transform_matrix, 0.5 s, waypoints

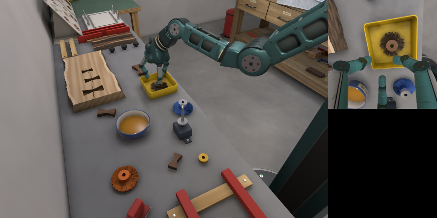R 474 -439 932, 10 -11 -99, -86 49 -14, 53, tips 0 -35 153, 30 17 153, -30 17 153. Base. Camera 609 277 1430, -16 -71 -68, -96 26 -4
matrix: -0.497 -0.862 0.101 0.474 -0.866 0.487 -0.112 -0.439 0.048 -0.143 -0.989 0.932; gripper: 0.053; thumb: 0.000 -0.035 0.153; index: 0.030 0.017 0.153; middle: -0.030 0.017 0.153
base: 0.000 0.000 0.000

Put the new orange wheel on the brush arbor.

matrix: -0.181 -0.931 0.317 0.568 -0.977 0.133 -0.165 -0.258 0.112 -0.339 -0.934 0.948
